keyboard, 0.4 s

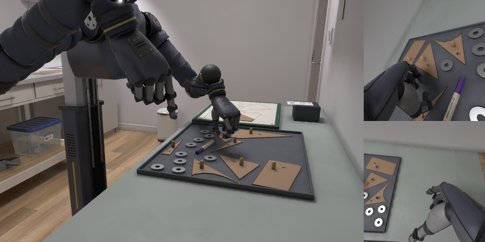R -59 108 580, -8 84 54, 74 41 -53, 72, tips 15 -12 123, 15 106 124, 6 44 75, -10 40 66, -21 39 60. L 133 308 950, 0 100 0, -45 0 89, 11, tips 17 -29 106, 17 -66 108, 6 -44 74, -9 -41 66, -21 -39 59. Base. Camera 363, 0 26 97, 100 0 0

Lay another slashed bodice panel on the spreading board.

L> a39 s82 q3
